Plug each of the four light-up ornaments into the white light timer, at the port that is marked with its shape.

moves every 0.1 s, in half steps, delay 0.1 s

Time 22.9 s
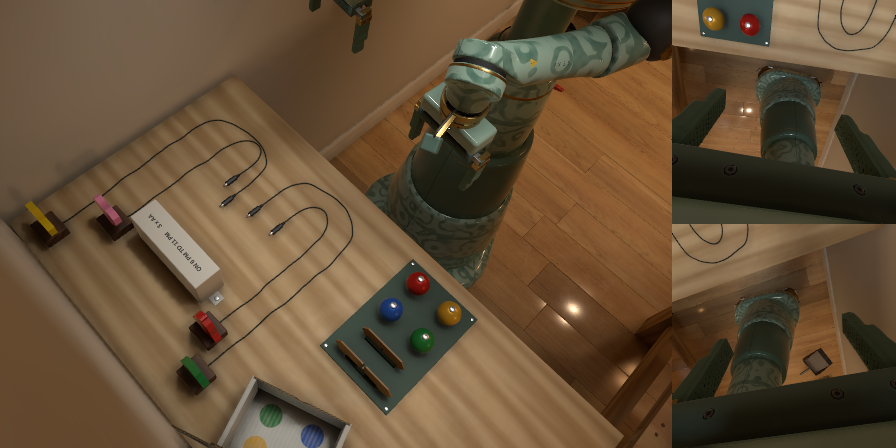C564 R513697445500600500436500577110e562650499 L556701380500600500436500577110e623647406

hold
B501500500
B505500502
R500500500 L500500500 B509501503
B514501505
B518502506
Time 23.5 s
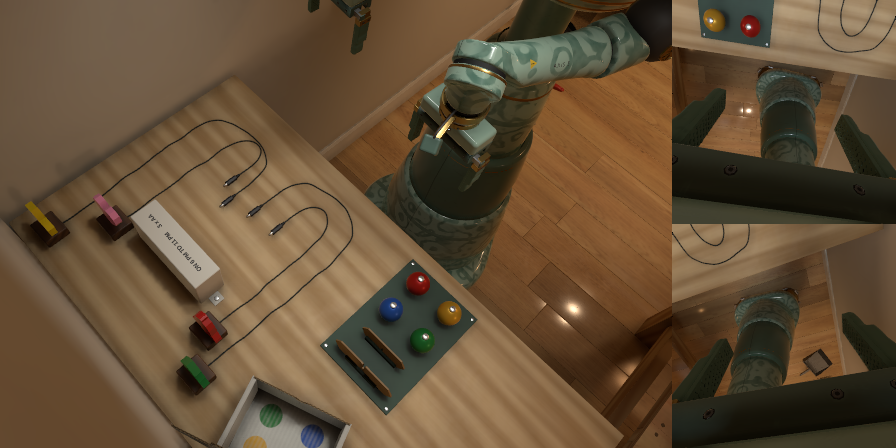C564 R511697443500600500436500577110e559650496 L555701378500600500436500577110e621647404

B522502508
B525503508
B528502509
B530503510
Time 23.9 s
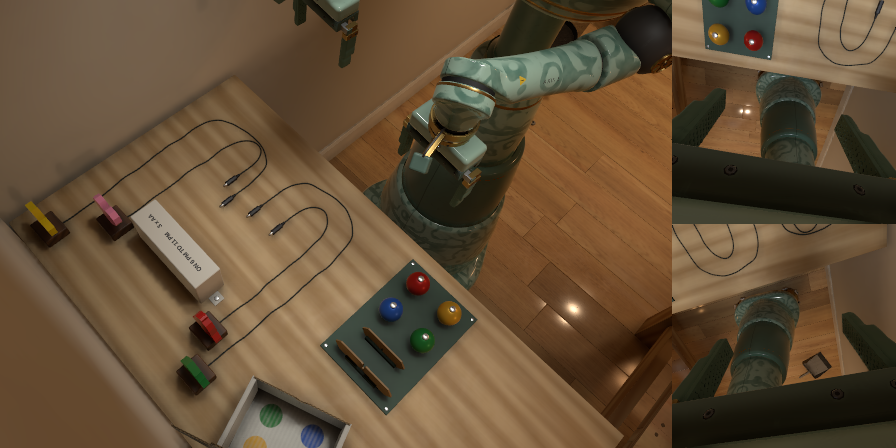C564 R506697435500600500435500576110e553650490 L551701371500600500434500575110e617647399

B531503511
B531503510
B530502510
B529503510
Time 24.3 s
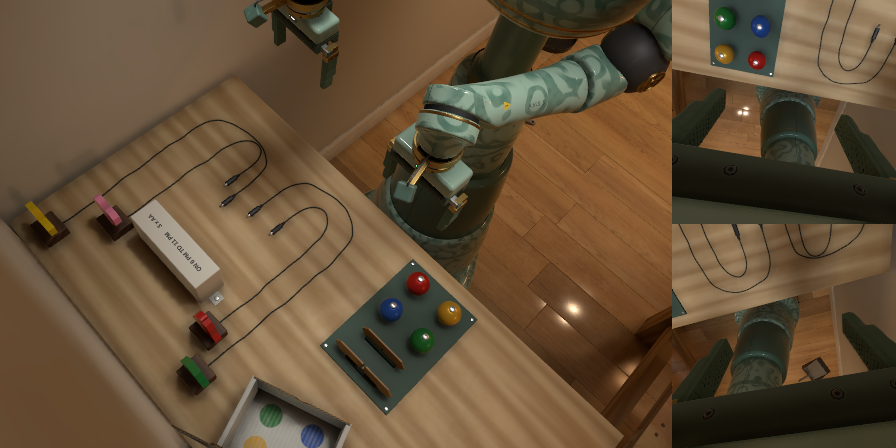C564 R497697423500600500432500574110e543650479 L544701360500600500432500573110e610647390

B527503509
B524502508
B520501507
B517501506
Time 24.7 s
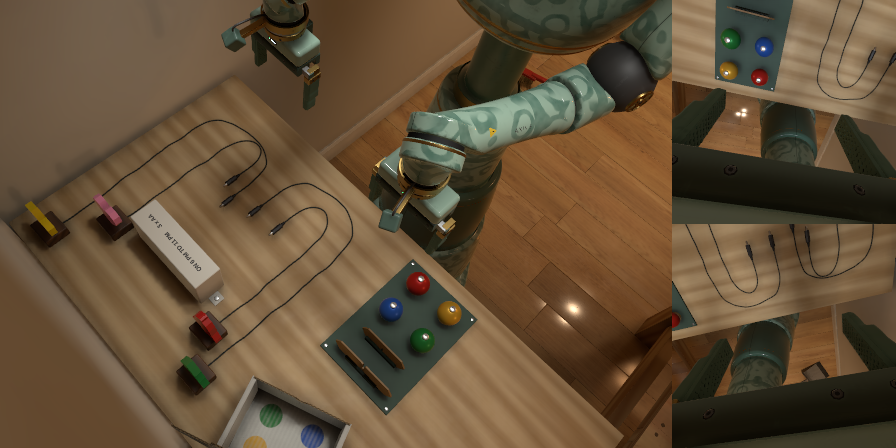C564 R490697411500600500430500572110e535650469 L539701350500600500430500572110e604647382

B513501504
B508501502
hold
hold
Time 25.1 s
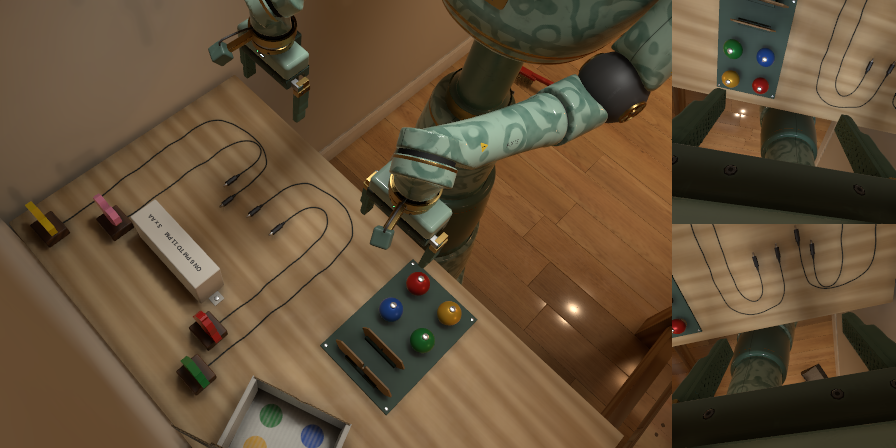C564 R487697406500600500429500571110e531650464 L536701345500600500429500571110e601647378

hold
hold
hold
hold
